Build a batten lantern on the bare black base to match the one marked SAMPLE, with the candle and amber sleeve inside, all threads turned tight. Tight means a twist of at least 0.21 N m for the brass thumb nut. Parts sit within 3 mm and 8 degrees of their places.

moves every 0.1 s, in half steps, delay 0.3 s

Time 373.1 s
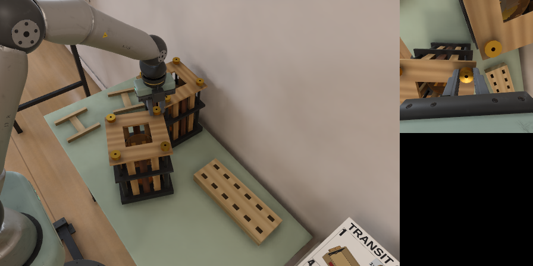C551 R477675414500600500598500518025e430564357

hold
hold
hold
R500500500500500500500
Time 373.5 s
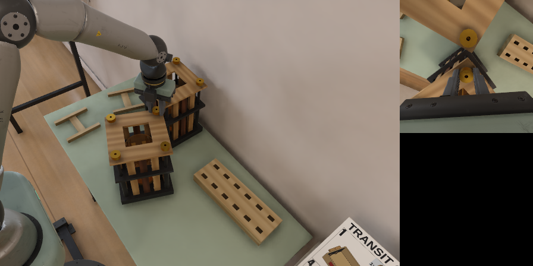C551 R477675414500600500596500470025e427564359

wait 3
R498500498500468500511
R498502498500434500500
R500502498500412500500
R500500500500400500500
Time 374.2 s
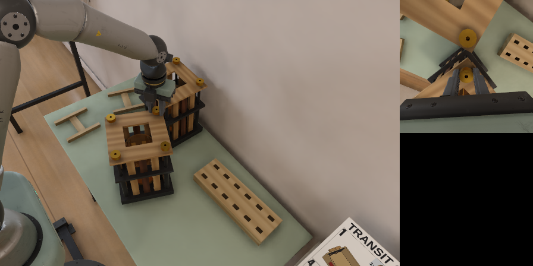C551 R477675414500600500598500479031e427564359

R500500500500396500500
R500500500500394500500
R500500500500394500500
R500500500500394500500
